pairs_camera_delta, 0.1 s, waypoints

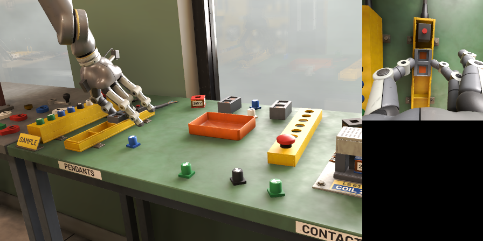R -180 -26 1119, 33 75 58, 82 7 -57, 37, tips 0 -31 175, 30 94 176, 0 30 178, -30 94 176. Base. Camera 371, -10 -94 -32

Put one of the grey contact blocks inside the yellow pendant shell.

position x=-1 y=+0 z=+0 rotation rx=-0.3 ry=+0.0 rz=+0.2 grip=-14 thumb thumb_x=+0 thumb_y=+20 thumb_z=-7 index index_x=+0 index_y=+1 index_z=+0 middle middle_x=+0 middle_y=-32 middle_z=-12 ring ring_x=+0 ring_y=+1 ring_z=+0 | base forward=+0 left=+0 turn_left=+0.0
